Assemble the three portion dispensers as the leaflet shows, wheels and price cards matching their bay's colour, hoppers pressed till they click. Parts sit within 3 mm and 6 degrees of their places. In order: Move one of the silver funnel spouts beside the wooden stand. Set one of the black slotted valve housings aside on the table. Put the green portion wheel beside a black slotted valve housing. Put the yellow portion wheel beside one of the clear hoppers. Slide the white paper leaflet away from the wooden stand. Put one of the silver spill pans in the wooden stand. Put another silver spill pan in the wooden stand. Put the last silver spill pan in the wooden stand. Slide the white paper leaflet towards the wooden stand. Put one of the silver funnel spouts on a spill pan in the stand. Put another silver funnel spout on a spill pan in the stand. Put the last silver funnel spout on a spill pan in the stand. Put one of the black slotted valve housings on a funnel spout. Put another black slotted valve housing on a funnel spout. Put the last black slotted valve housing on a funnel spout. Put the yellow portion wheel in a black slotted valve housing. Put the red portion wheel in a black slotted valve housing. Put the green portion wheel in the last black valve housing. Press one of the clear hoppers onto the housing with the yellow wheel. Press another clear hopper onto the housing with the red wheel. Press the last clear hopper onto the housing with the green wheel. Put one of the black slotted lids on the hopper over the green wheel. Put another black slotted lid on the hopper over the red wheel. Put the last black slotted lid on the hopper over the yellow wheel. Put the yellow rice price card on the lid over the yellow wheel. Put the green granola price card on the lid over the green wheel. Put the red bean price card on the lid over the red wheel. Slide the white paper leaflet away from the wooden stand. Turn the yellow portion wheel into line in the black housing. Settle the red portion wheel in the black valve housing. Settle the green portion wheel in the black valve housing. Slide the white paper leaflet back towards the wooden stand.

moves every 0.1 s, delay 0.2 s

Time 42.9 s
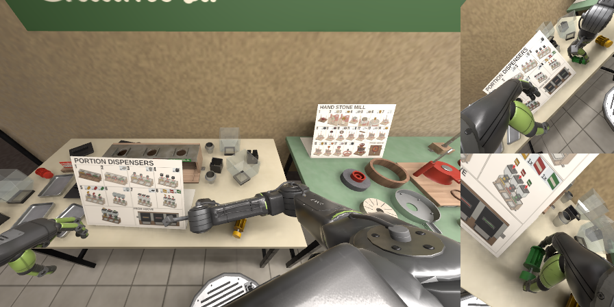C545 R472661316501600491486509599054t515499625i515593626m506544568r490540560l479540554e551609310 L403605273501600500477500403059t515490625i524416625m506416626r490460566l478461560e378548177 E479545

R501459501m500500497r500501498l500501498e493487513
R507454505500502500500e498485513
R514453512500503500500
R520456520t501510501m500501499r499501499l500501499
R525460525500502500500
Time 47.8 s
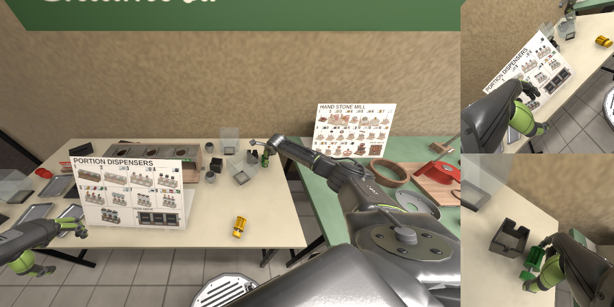C545 R549660399499600492516508598055t515499625i515593626m506545563r490543556l478542551e585590315 L402604273501600500477500403059t515490625i524416625m506416626r490460566l478461560e377548176 E479545

R500503499500500501500
R500501499
R500499499500500500500
hold
hold
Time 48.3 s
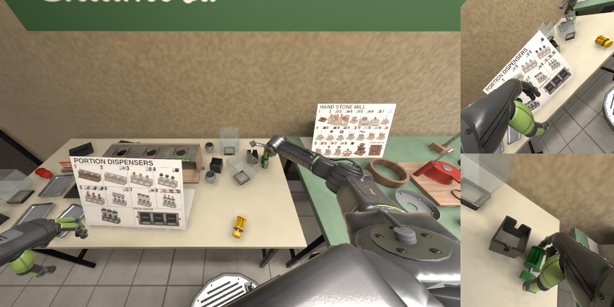C545 R549662399499600492516508598055t515499625i515593626m506545563r490543556l478542551e584590315 L402604273501600500477500403059t515490625i524416625m506416626r490460566l478461560e377548177 E479545

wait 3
Rt500506501i500494501
Rt500501500i500499500
Rt500498500i500502500
Rt500496500i500504500
Rt500493499i500507499m500499502r500499502l500499501
Rt500494499i500506499m500499506r500498503l501498503
Rt500497500r500498506l501498506
Rt500499500m500500506l501498504
Rm500500506l500500502
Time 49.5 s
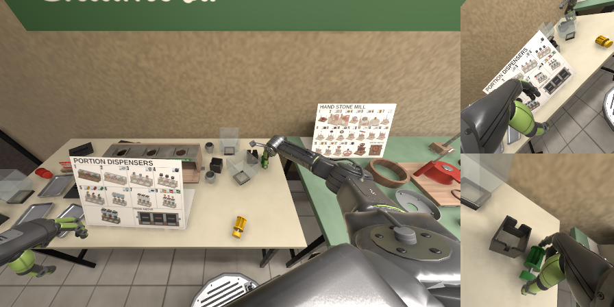C545 R549662399499600492516508598065t515492624i515601625m506544565r490542558l478541552e584590315 L402604273501600500477500403059t515490625i524416625m506416626r490460566l478461560e377548177 E479545

Rr500500502l500500502
Rm500500503r500500502
Rr500500502
Rr500500502l500500502
hold
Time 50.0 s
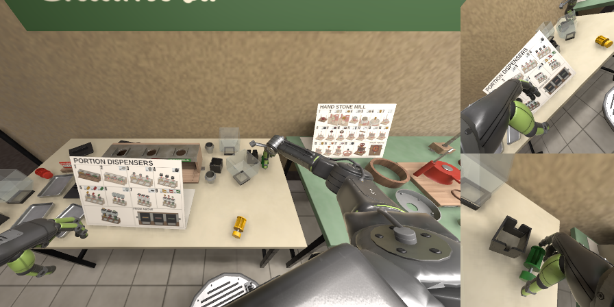C545 R549662399499600492516508598067t515491624i515602625m506544574r490541564l478539558e584590315 L402604273501600500477500403059t515490625i524416625m506416626r490460566l478461560e377548177 E479545

Rr500499501
Rr500499501
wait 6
R500490499
R500479499
R501467500
R501461496
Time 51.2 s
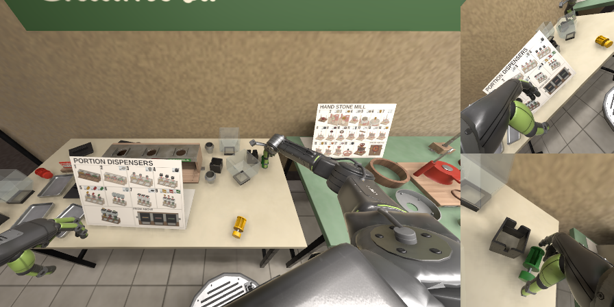C545 R549659398499600492516508598067t515491624i515602625m506544574r490540566l478539559e585590315 L402604273501600500477500403059t515490625i524416625m506416626r490460566l478461560e377548176 E479545

R499467481499501500500
R498479464499503500500
R498489452
R497496447500502500500
R497499445499503500500e524490482
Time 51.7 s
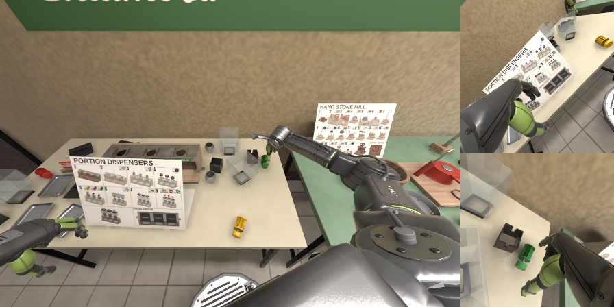C545 R548644388499600492519508598067t515491624i515602625m506544574r490540566l478539559e594584312 L402604273501600500477500403059t515490625i524416625m506416626r490460566l478461560e378548176 E479545

R496500445499503501500e521489484
R496500446499503501500e518490485
R494499446499503500500
R490499446499502500500
R486500447499502500500
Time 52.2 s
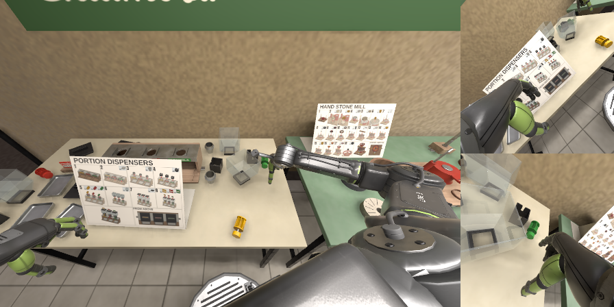C545 R546642356498600492524508597067t515491624i515602625m506544574r490540566l478539559e609578301 L402604273501600500477500403059t515490625i524416625m506416626r490460566l478461560e377548177 E479545

R480500450499503500500
R474500453499503500500
R468500456499503500500
R465500460499503500500
R461500463499503500500e461538511
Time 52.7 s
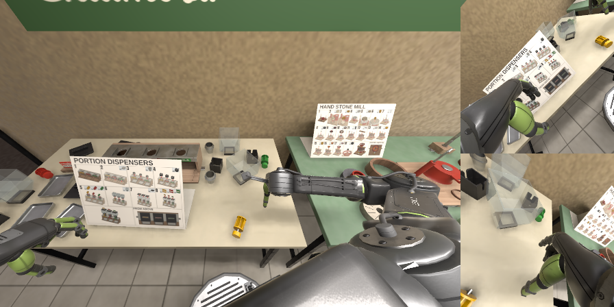C545 R536642332498600492528508596067t515491624i515602625m506544574r490540566l478539559e607583300 L402604273501600500477500403059t515490625i524416625m506416626r490460566l478461560e377548177 E479545

R461500466499502500500e455535511
R467500473e460519517
R475500480499501500500e466491532
R480500484e466473541
R484503487500502500500e467474535
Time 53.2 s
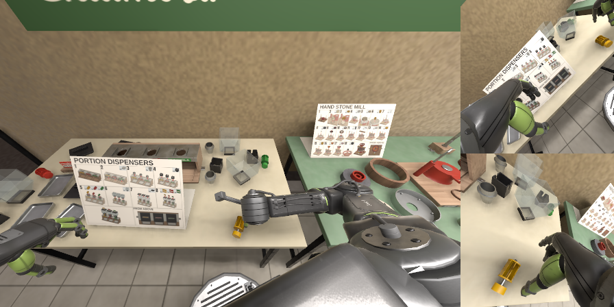C545 R516642313497600491532509594067t515491624i515602625m506544574r490540566l478539559e584598310 L402604273501600500477500403059t515490625i524416625m506416626r490460566l478461560e378548177 E479545

R488510490e475488520
R492514492e486501506
R497512495e495504500
R501508499
hold
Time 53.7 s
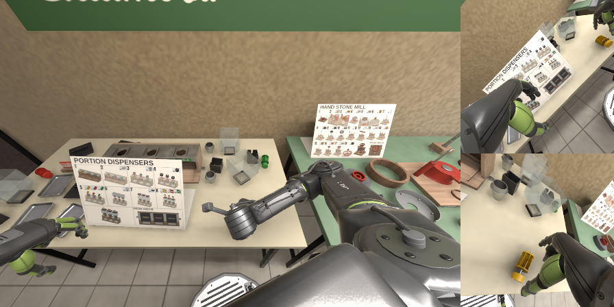C545 R510647308497600492534509594067t515491624i515602625m506544574r490540566l478539559e572593319 L403605273501600500477500403059t515490625i524416625m506416626r490460566l478461560e378548177 E479545

hold
hold
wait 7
R502500500
hold
hold
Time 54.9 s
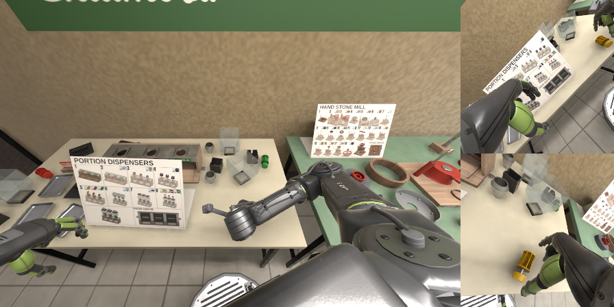C545 R510649308497600492534509594067t515491624i515602625m506544574r490540566l478539559e572593319 L402605273501600500477500403059t515490625i524416625m506416626r490460566l478461560e378548177 E479545

R501506499
R500512499
R500517500
R500520500500501501500
R501519499
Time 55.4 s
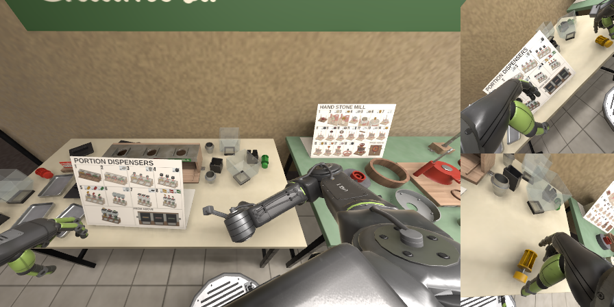C545 R510652308497600492534509594067t515491624i515602625m506544574r490540566l478539559e573594318 L402605273501600500477500403059t515490625i524416625m506416626r490460566l478461560e378548177 E479545

R501514500t500506500i500493501
R501509500i500492501
R501506500t500505500
Rt500505500i500495500
Rt500506500i500495500
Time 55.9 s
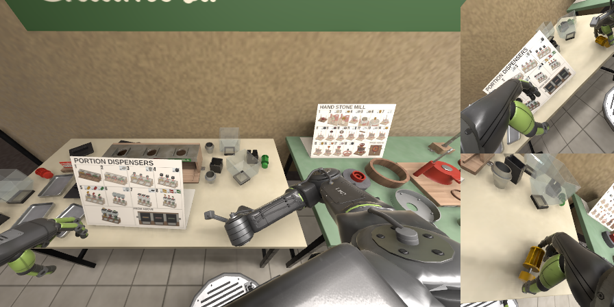C545 R510661309497600491535509593058t515497624i515595625m506544574r490540566l478539559e573597316 L402605273501600500477500403059t515490625i524416625m506416626r490460566l478461560e378548177 E479545

Rt500504501i500498501
Rt500507501i501493501m500500499r500500498l501500499
Rt500511501i501488501m500500497r500500497l501500497
Rt500512501i501487501
Rt500513501m500500497r500500497l501500497
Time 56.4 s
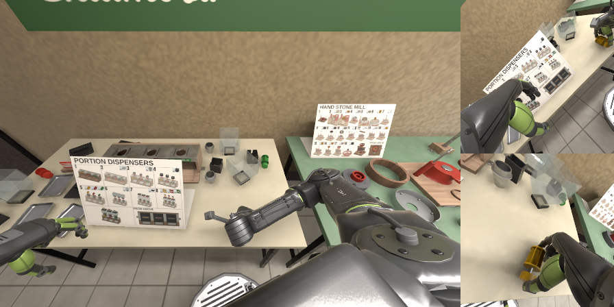C545 R510661309497600492535509593055t515499624i515594626m506544573r490540565l479539559e573598315 L402605273501600500477500403059t515490625i524416625m506416626r490460566l478461560e378548177 E479545

Rt500512501m500500497r500500497l501500498
Rm500500497l501500498
Ri500487501m500500497r500500497l500500498
R501498499
R501491500t501512501m500500497r500501497l500500498e499495504
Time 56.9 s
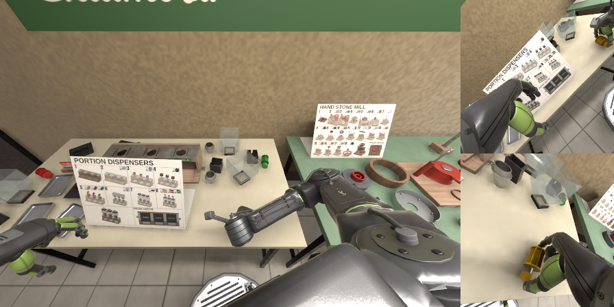C545 R510661309497600492535509593054t515500624i515594626m506544568r490540561l479539555e573598315 L402605273501600500477500403059t515490625i524416625m506416626r490460566l478461560e378548177 E479545

R504483501e502491506
R515480507m500500497l500501498
R528481513m500501498r499501498
R539487519
R544495523500499500500e548468489
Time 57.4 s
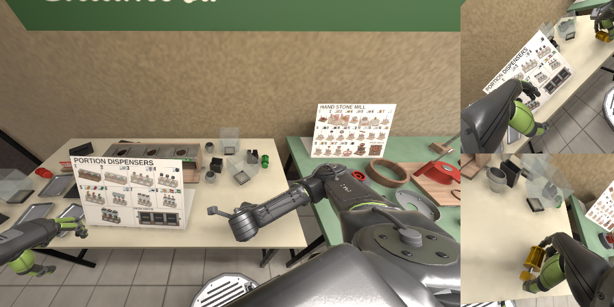C545 R514654311497600492535509593054t515500625i515593626m506544564r491541558l479540552e576594317 L403605273501600500477500403059t515490625i524416625m506416626r490460566l478461560e378548177 E479545

R544497528m500501499r500502499l500501499e545466486
R540497532e539468484
R533497538
R526498543
R521498546
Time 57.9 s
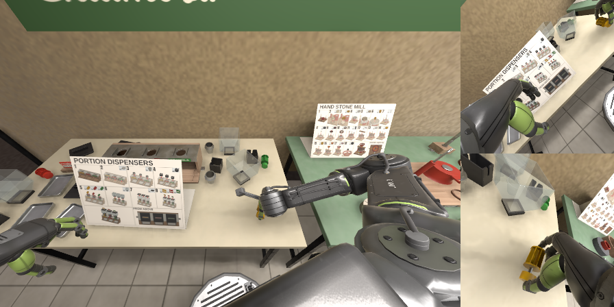C545 R535652326497600491534509594055t515500625i515593626m506545563r490543556l478541551e599577311 L402604273501600500477500403059t515490625i524416625m506416626r490460566l478461560e377548177 E479545

R518497548
R516497548
R515498548500499500500
R515500546
R513503541e493498508
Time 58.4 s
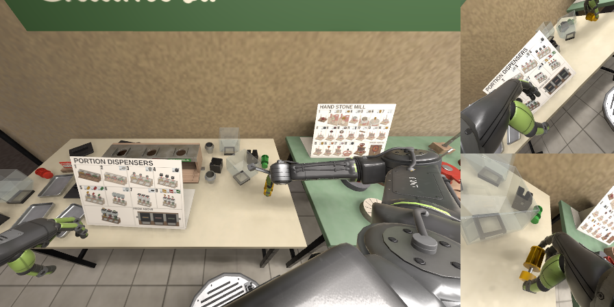C545 R546651352497600491534510594055t515500625i515593626m506546563r490543556l478541551e605570308 L402605273501600500477500403059t515490625i524416625m506416626r490460566l478461560e377548177 E479545

R509510526
R504516512
R502515503
R501508500
R500503498
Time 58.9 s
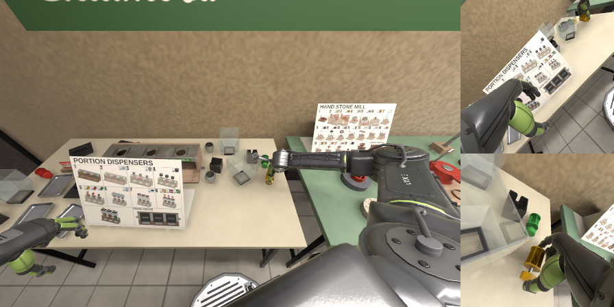C545 R550657368497599490533510594055t515500625i515593626m506546563r490543556l478541551e602570311 L402604273501600500477500403059t515490625i524416625m506416626r490460566l478461560e377548177 E479545

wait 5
R500498499
hold
hold
hold
R500500499
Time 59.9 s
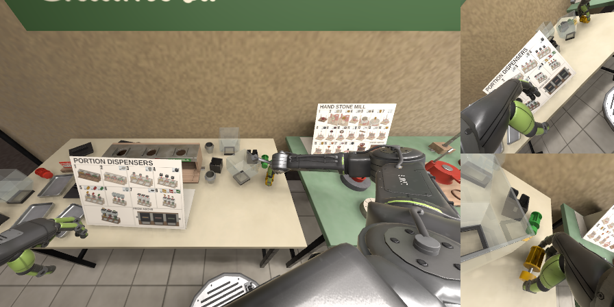C545 R550658368497600491533510594055t515500625i515593626m506546563r490543556l478541551e601571311 L402604273501600500477500403059t515490625i524416625m506416626r490460566l478461560e377548177 E479545

R500502499
R500504499
R501505500
R501505500
R500504499
R500503499
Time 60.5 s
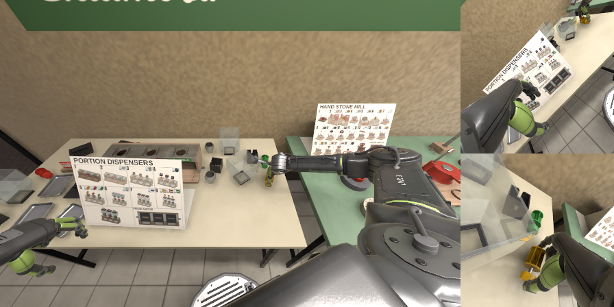C545 R550661368497600491533510594055t515500625i515593626m506546563r490543556l478541551e600572312 L402604273501600500477500403059t515490625i524416625m506416626r490460566l478461560e377548177 E479545

R500498499
hold
hold
hold
hold
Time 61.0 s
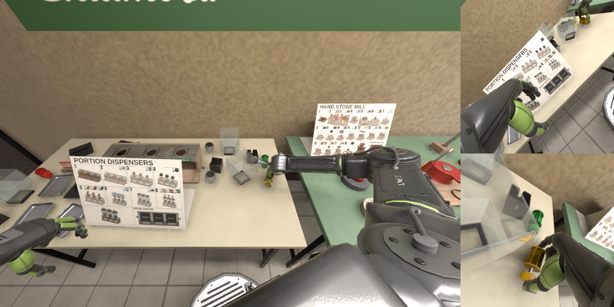C545 R550661368497600491533509594055t515500625i515593626m506546563r490543556l478541551e600573312 L402604273501600500477500403059t515490625i524416625m506416626r490460566l478461560e377548177 E479545

hold
Rt500508501i500491501
Rt500502500i500497500
Rt500499500i500501500
Rt500497500i500503500
Rt500495500i500505500m500500501
Rt500493499i500507499m500499505r500499502l501498502
Rm500499506r500498506l500498505
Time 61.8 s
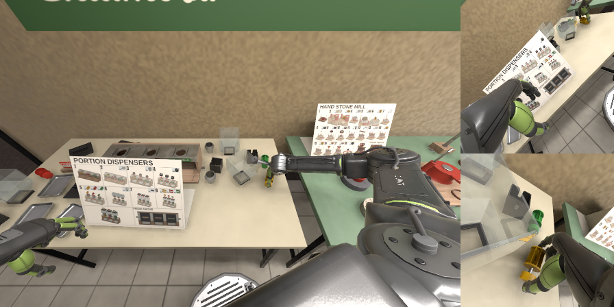C545 R550661368497600491533510594060t515496624i515597625m506546563r490543556l478541551e600573312 L402604273501600500477500403059t515490625i524416625m506416626r490460566l478461560e377548177 E479545

Rt500497500m500500506r500498505
Rm500500506r500497504
Rm500499505r500498503l500501503
Rm500499504r500499503
Rl501500503
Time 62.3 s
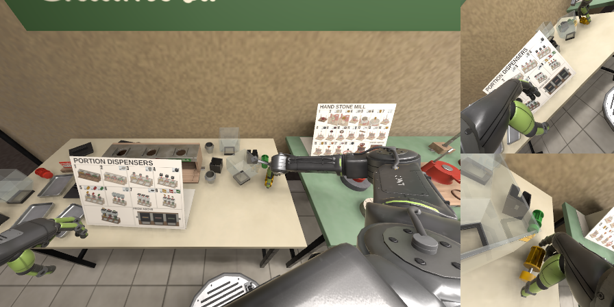C545 R550661368497600491533510594068t515490624i515602624m506545571r490540562l478539556e600573312 L402604273501600500477500403059t515490625i524416625m506416626r490460566l478461560e377548177 E479545

Rr500500502
Rr500501501
Rr500501501l500500501
Rr500501501
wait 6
R500491499
R500481499
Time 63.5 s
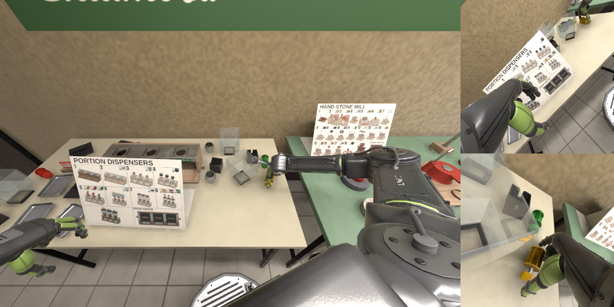C545 R550661368497600491533510594067t515491624i515602624m506544574r490540566l478540560e600573312 L402604273501600500477500403059t515490625i524416625m506416626r490460566l478461560e377548177 E479545

R501476499
R501477499
R500482499
R500489499
R500495499
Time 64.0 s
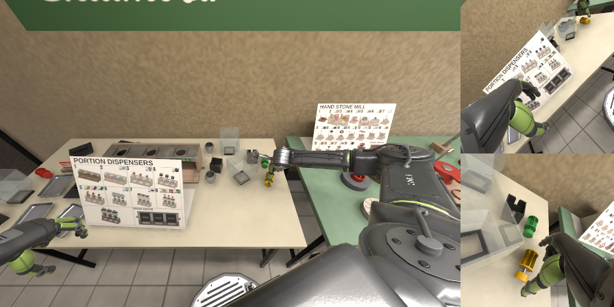C545 R550651368497600491533509594067t515491624i515602624m506544574r490540566l478540560e603569311 L402604273501600500477500403059t515490625i524416625m506416626r490460566l478461560e377548177 E479545

hold
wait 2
Ri502501500m500500504
Rt500499500i504502500m499503522
Rt500498499i507503500m499525542
Rt500497499i507502500m500549544
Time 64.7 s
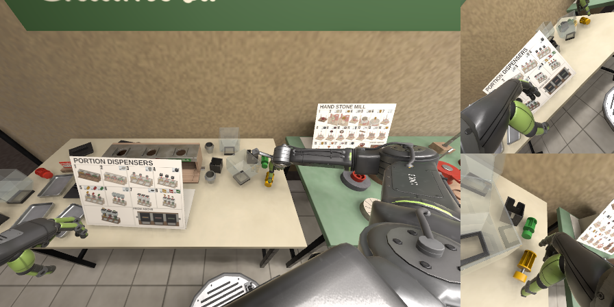C545 R550650368497600491533510594067t515491624i515603624m506544575r490540566l478540560e603568310 L402604273501600500477500403059t515490625i524416625m506416626r490460566l478461560e377548177 E479545

Rm501557527
Rm501536508
Rm501519500
hold
hold
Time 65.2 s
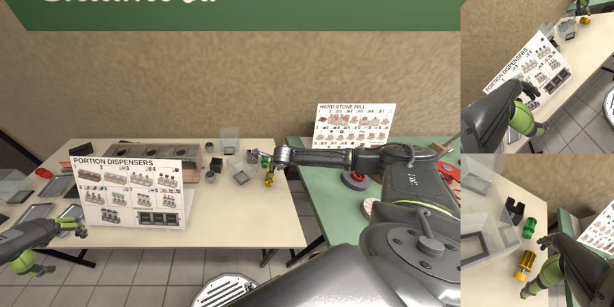C545 R550650368497600491533510594096t515488623i523606624m506601625r490540566l478540560e603568310 L402604273501600500477500403059t515490625i524416625m506416626r490460566l478461560e377548177 E479545

hold
R501490499t500511501i500495501m500493500
R501479499500500501500t500517501i500488501m500487500
R501467500499500503500t500515501i500487501m500487501
R499459498498499506500t500513500i500489500m500487500
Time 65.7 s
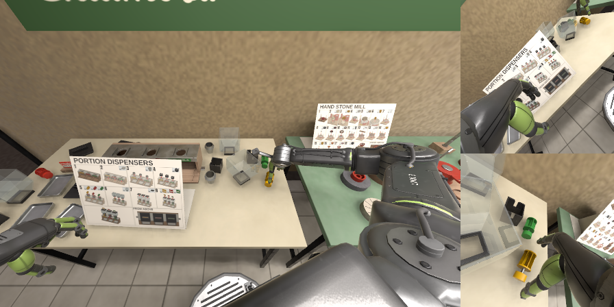C545 R550647367497600491533510594094t515494624i523602625m506602625r490540566l478540560e605567309 L402604273501600500477500403059t515490625i524416625m506416626r490460566l478461560e377548177 E479545

R490456495497499508500t500514500i500489500m500488500
R480456491497499510500t500513500i500489500m500488500
R472460488497499511500t500512500i500489500m500488500e502488500
R468465486496499510500t500510500i500489500m500488500
R462472484496499511500t500509500i500488500m500488500
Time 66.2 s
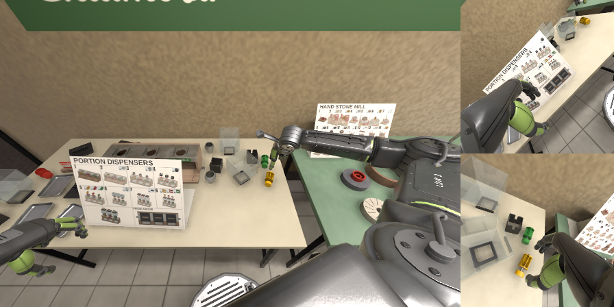C545 R544625365483598487530518594051t515516624i523582626m506582625r490540566l478540560e609560307 L402604273501600500477500403059t515490625i524416625m506416626r490460566l478461560e377548177 E479545

R457482482496499511500t500499500i500498500m500499500
R455492481496499511500t500505499i500496499m500497499r500500499l501500499
R454500481496499511500t500499500m500499500r500500501l501499500
R453505480496499511500t500505499i500495499m500495499r500500499l500500499
R454507480496499510500t500507498i500495499m500495499r500500497l500500498e479509516
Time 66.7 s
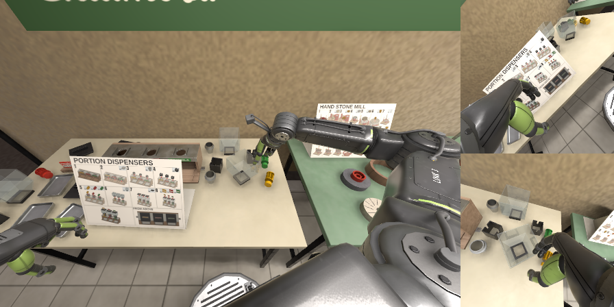C545 R523615357466592480524529593034t515523624i523573626m506572625r490540566l479540559e604560311 L402604273501600500477500403059t515490625i524416625m506416626r490460566l478461560e377548177 E479545

R453507480497499510500t500501500i500501500m500499500r499500500l500500501e479511515
R453507480497500511500t500503500i500500501m500499500r500500501l501500500e477513514
R454507480497500511500t500497501i500502501m500501501l500500501e475514513
R454507480497499510500t500503500i500498500m500498500r500501500l500500499
R454507480497499510500t500497501i500499500m500501501r500500501l500500501
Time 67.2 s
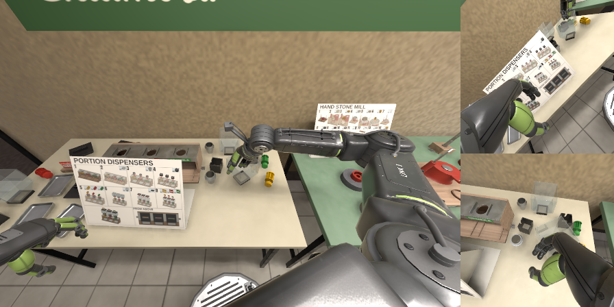C545 R496618345449582473516539590025t515528624i523569625m506567625r490540565l479539559e593566320 L402604273501600500477500403059t515490625i524416625m506416626r490460566l478461560e377548177 E479545

R455507480497499510500t500498501
R457507482497499510500
R460508483497499509500t500499500e472518505
R469509486498500506500e476513504
R480510490499500503500
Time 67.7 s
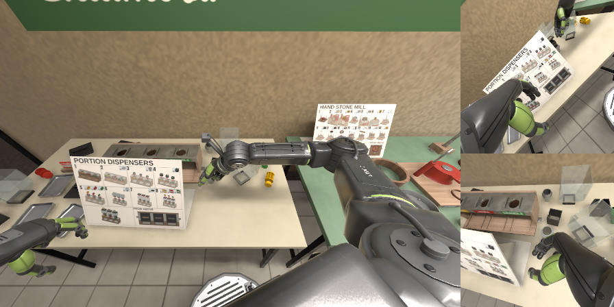C545 R470623334436569467506547588026t515526625i523568625m506568626r490540566l479539560e577577325 L403605273501600500477500403059t515490625i524416625m506416626r490460566l478461560e378548177 E479545

R489508494
R495505496
hold
hold
hold
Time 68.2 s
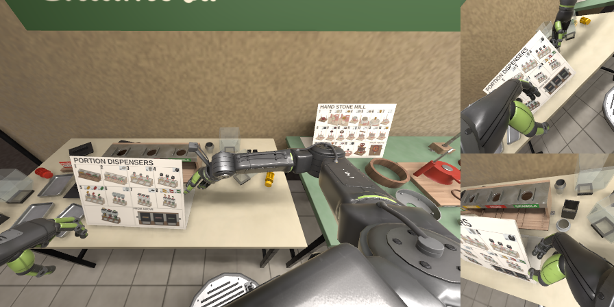C545 R459627329432565465503550587027t515526624i523568625m506568626r490540566l479539560e568582326 L403604273501600500477500403059t515490625i524416625m506416626r490460566l478461560e378548177 E479545

R501499500
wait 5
R502499500
hold
hold
hold
R497503498
R492507496
R488510494501499500500
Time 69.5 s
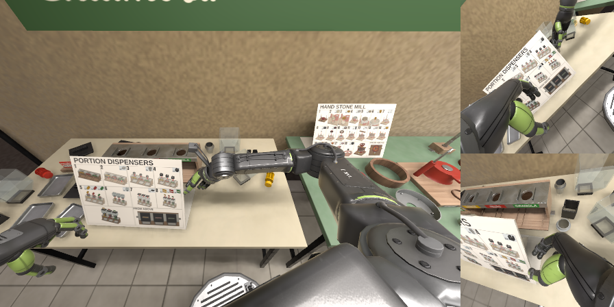C545 R459627329432565466503549587027t515526624i523568625m506568626r490540566l479539560e568582326 L403604273501600500477500403059t515490625i524416625m506416626r490460566l478461560e378548177 E479545

R487511493
R489511494
R492509495t500505500i500495500m500494500
R495505496
R497503497t500505500i500495500m500494500
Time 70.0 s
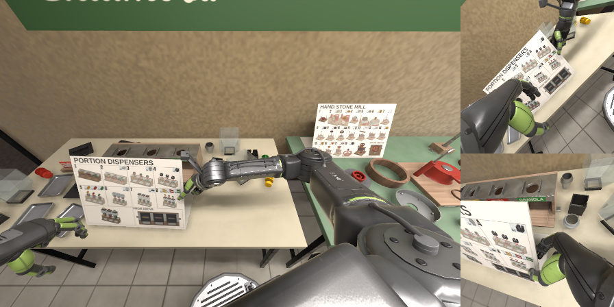C545 R453633327433565465503549587027t515526624i523568625m506568626r490540566l479539560e562586325 L403604273501600500477500403059t515490625i524416625m506416626r490460566l478461560e378548177 E479545

Rt500504500i500495500m500494500
Rt500504500i500495500m500494500
Rt500504500i500495500m500494499
Rt500504500i500495500m500494499
Rt500504500i500495500m500494500
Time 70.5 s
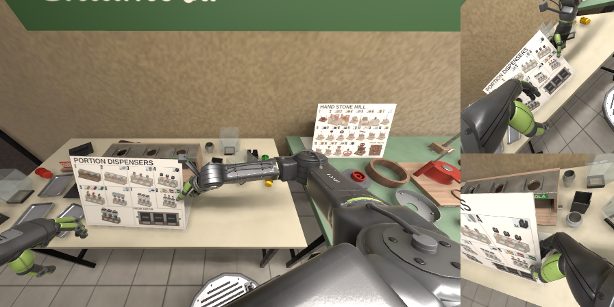C545 R451635326433565466503549587010t515534624i523559625m506557626r490540566l479539560e560588325 L403604273501600500477500403059t515490625i524416625m506416626r490460566l478461560e378548177 E479545

Rt500505500i500494500
Rt500501500m500499500
Rt501509497i499497498m500497497r500500499l500500499
Rt501517493i498494496m499493495r500500497l500500497
Rt502523490i498492495m499490494l501500497
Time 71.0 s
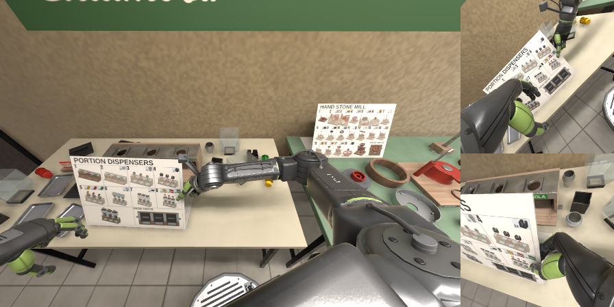C545 R451635326433565466503549587001t515536625i524552626m506552626r490540566l479539560e560588325 L403604273501600500477500403059t515490625i524416625m506416626r490460566l478461560e378548177 E479545

Rt502520491r500500497
Rt502520492i498491497m499489495r500500497l501501498
Rr500500497l500500498
R502499499r500500497l500500498
R504499499r500500497l500500498
